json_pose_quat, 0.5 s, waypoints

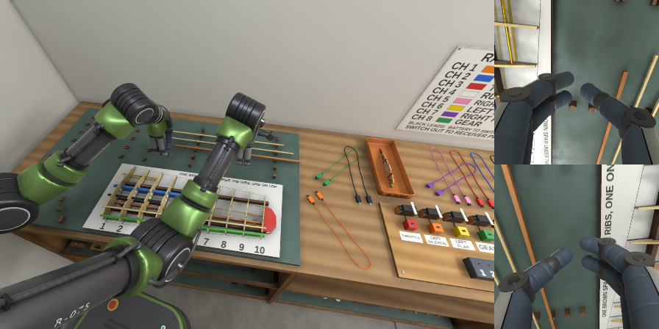R 668 -319 91, -8 0 -100, -98 -20 8, 8, tips 0 -13 146, 12 12 147, -12 12 147. L 615 -62 91, -2 0 -100, 98 20 -2, 7, tips 0 13 146, 12 -11 147, -12 -12 147. Base. Camera 224 -458 650, 59 17 -79, 33 -94 4
{"right": {"position": [0.668, -0.319, 0.091], "rotation": [0.026, 0.775, -0.631, -0.028], "gripper": 0.008, "thumb": [0.000, -0.013, 0.146], "index": [0.012, 0.012, 0.147], "middle": [-0.012, 0.012, 0.147]}, "left": {"position": [0.615, -0.062, 0.091], "rotation": [0.011, -0.633, -0.774, 0.006], "gripper": 0.007, "thumb": [0.000, 0.013, 0.146], "index": [0.012, -0.011, 0.147], "middle": [-0.012, -0.012, 0.147]}, "base": [0.000, 0.000, 0.000]}

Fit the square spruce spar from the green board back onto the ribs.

{"right": {"position": [0.737, -0.320, 0.066], "rotation": [0.024, 0.772, -0.634, -0.025], "gripper": 0.007}, "left": {"position": [0.690, -0.073, 0.066], "rotation": [0.001, -0.636, -0.772, 0.002], "index": [0.012, -0.012, 0.147]}}
